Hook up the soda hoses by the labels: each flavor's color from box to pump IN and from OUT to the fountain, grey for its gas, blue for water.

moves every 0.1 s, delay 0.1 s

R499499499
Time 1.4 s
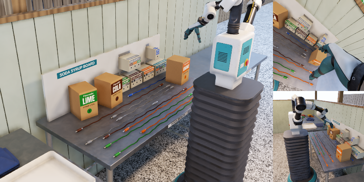C525 R600647780500600500423500564096t515488623i521606624m504606625r487607622l472604602e691568757

B500502504
B499506515
B499513529
B498519543
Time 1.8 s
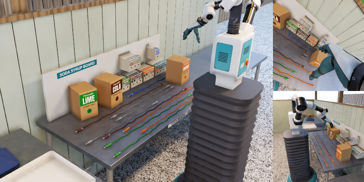C525 R594647777499600500420500560096t515488623i521606624m504606625r487607622l472604602e686567757

R495498496 B497524555
B497527564
B497530570
B496531571
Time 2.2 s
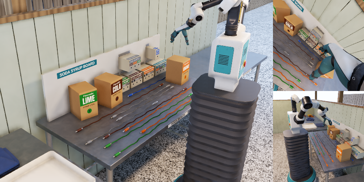C525 R568647757500600500410500544096t515488623i521606624m504606625r487607622l472604602e662567755

B495531571
B496529568
B497526561
B497522551
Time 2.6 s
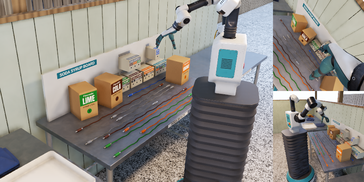C525 R545647731500600500403500525096t515488623i521606624m504606625r487607622l472604602e637568750

B498517539
B499511526
B500504511
hold
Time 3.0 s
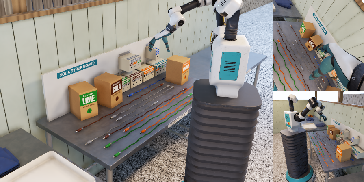C525 R537647719500600500401500517096t515488623i521606624m504606625r487607622l472604602e628569746

hold
hold
hold
hold
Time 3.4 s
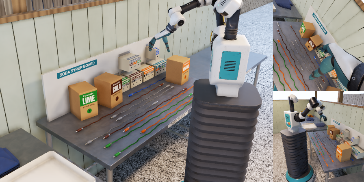C525 R537647721500600500401500517096t515488623i521606624m504606625r487607622l472604602e628568746

hold
hold
hold
hold
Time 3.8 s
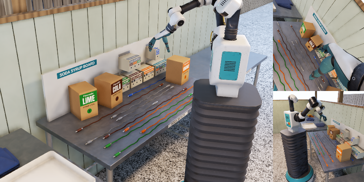C525 R537647720500600500401500517096t515488623i521606624m504606625r487607622l472604602e628568746

Ri499500500m500495500r500499500
Ri497500500m500471496r500482501l500495503
Ri495500500m501446477r501452490l503467506
Ri495500500m502447460r502437461l507440489
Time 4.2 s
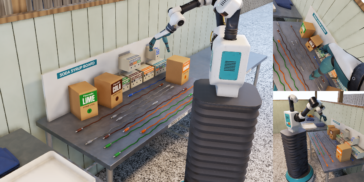C525 R537647720500600500401500517094t515488623i519606624m504588624r488596623l472601604e628568746

Rm502468455r502456449l507442460
Rr501482461l502470454
Rm500499489r501498480l500494469
Rm500500496l501501489
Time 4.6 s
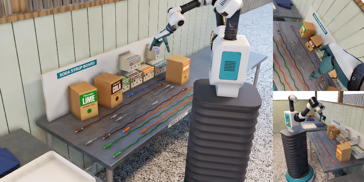C525 R537647720500600500401500517072t515488623i515605624m506544576r490540571l478539564e628568746

Rr500500495l501500496
Rr500500498
hold
R499499497
R498499496498501501500
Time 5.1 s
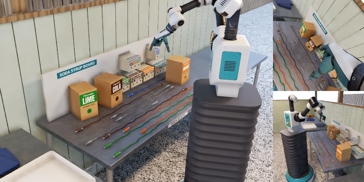C525 R537647720500600500401500517072t515488623i515605624m506544574r490540567l479539560e628568746

R497500493495501502500
R495500490492502502500
R493500488488503503500
R491499485485504504500
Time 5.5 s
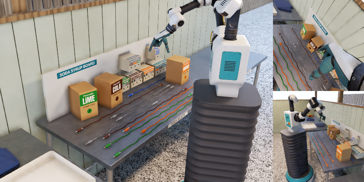C525 R536647717497600491402499520072t515488623i515605624m506544574r490540566l479539560e627570748

R489498483482505505500
R488497482479506506500
R486495480476507506500
R485492480473509506500
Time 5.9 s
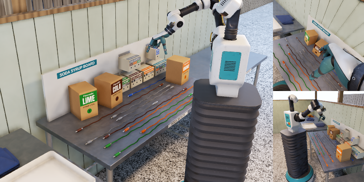C525 R531646709488592464404498528072t515488623i515605624m506544574r490540566l479539560e627578754

R484489482470510507500
R484486485467511507500
R483484489465512506500
R482481493462513506500
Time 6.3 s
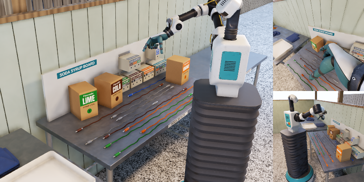C525 R523641701472566430409505541072t515488623i515605624m506544574r490540566l479539560e627591761

R482479500459515506500
R483478508458516505500
R484479517456516505500
R485482526454517505500
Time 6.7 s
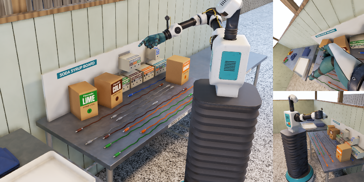C525 R516632702454521414417524551072t515488623i515605624m506544574r490540566l479539560e628604765

R488487536452519505500
R491493545451520505500
R496501552451520505500
R501510557451521506500e514552492
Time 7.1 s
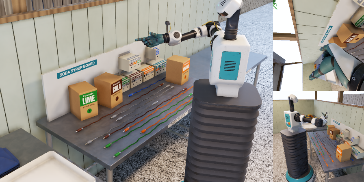C525 R510624722431455443429556542072t515488623i515605624m506544574r490540566l479539560e633633766

R507521562451523506500e514547489
R514531565450524507500e516549485
R521541568447526509500e517550479
R529548568445527512500
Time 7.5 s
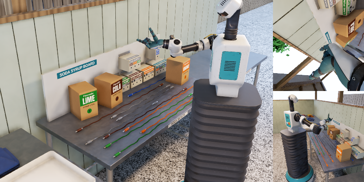C525 R515634752429430513432572517072t515488623i515605624m506544574r490540566l479539560e640653760

R534553562446528515500
R535551552450528517500
R533547541454526518500
R530543532459525519500
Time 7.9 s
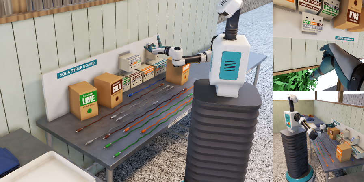C525 R531657780463456582419558494072t515488623i515605624m506544574r490540566l479539560e644668751

R527539524463524520500
R524535516467523520500
R521533511470523519500
R518530507473522519500
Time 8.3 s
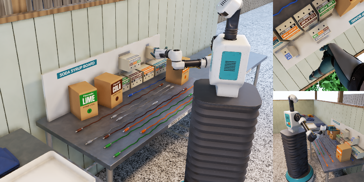C525 R543674790498496600406533499072t515488623i515605624m506544574r490540566l479539560e643674747

R516527503476521518500
R514524500479521517500
R511522498481520515500
R509520496483518514500
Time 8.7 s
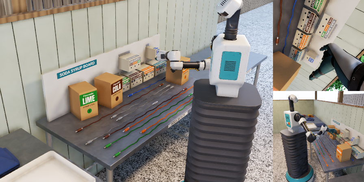C525 R552688792525535590403511522072t515488623i515605624m506544574r490540566l479539560e640679744

R508517495485517512500
R507515494487516511500
R506513494490514509500
R505511494491512508500
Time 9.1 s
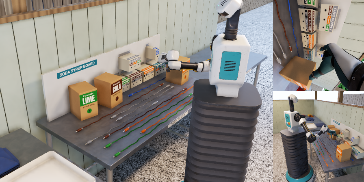C525 R556698790536560571411501545072t515488623i515605624m506544574r490540566l479539560e638682741

R503508494492511507500
R502506495494509505500
R501505495496507504500
R501503496497504503500
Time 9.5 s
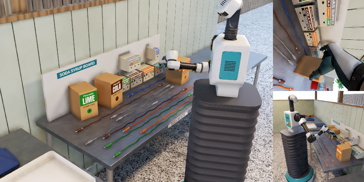C525 R558703787540572556420498560072t515488623i515605624m506544574r490540566l479539560e635684739

R501501497498502501500
hold
hold
hold
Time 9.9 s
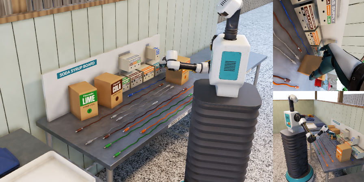C525 R559704786541574553422498563072t515488623i515605624m506544574r490540566l479539560e636684740

hold
R499498499
R498497498
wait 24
R507518507t500506502i500488502
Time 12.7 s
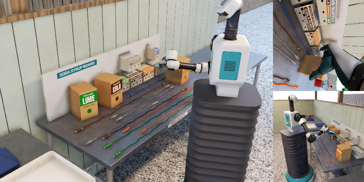C525 R558704786541574553422498563072t515488623i515605624m506544574r490540566l479539560e635684739

R514538516t500512502i500483502
R518548520500499500500t500511501i500484501
R517547520t500511500i500489500
R516544518t500509499i500489500
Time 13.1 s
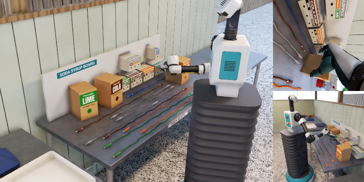C525 R564719793540574553422498562052t515499625i515588626m506544574r490540566l479539560e643683739

R514540515t500510500i500488500
R510532511500499501500t500511500i500489500
R507524508t500511500i500488500
R504517505501499500500t500510500i500487500
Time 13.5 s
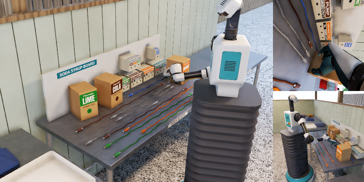C525 R569736799540575554421498562033t515511625i515575626m506544574r490540566l479539560e645685736

R502512503t500509500i500494500
R501506501t500510500i500495500
Rt500511500
Rt500504499i501492498r500500499
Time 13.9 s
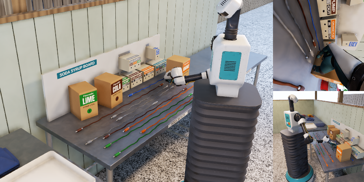C525 R571741801539574554421497561016t515523625i515565626m506544574r490540566l479539560e645686734

Rt502520494i504477492m500500498r500500497l500501498
R499499499t500506499i500494499m500499500r500500499l500501500
R499505500500502500500t501516495i501489495m500500498r500501498l500500498
R499512501500503500500t499493503i497514504m500500501r500500501l500500501
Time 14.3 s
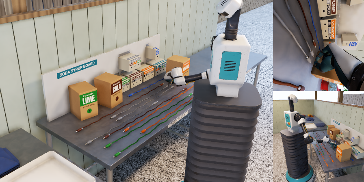C525 R571741801539574554421497561000t516537622i518550622m506544573r490540565l478540558e645687734

R499516501500503500500m500500501
R499515500r500500502
R500509500
hold
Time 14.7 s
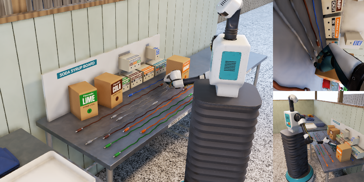C525 R570748801541574553423497564008t515531625i515563625m506544574r490540566l478539559e640691730

hold
R499498499
R499499499
R499503499
R500507499
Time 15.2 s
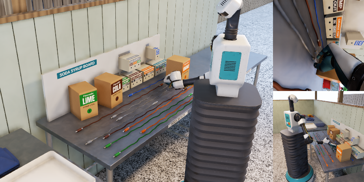C525 R570748802541574553423497564008t515530625i515563625m506544574r490540566l478540559e640691729

R500505499
hold
hold
hold
R500501499
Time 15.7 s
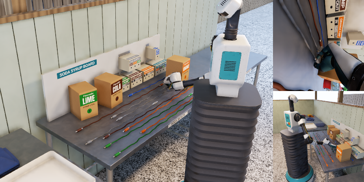C525 R570750802541574553423497564008t515530625i515563625m506544574r490540566l478540559e639692728

R500502499
R499501499
hold
hold
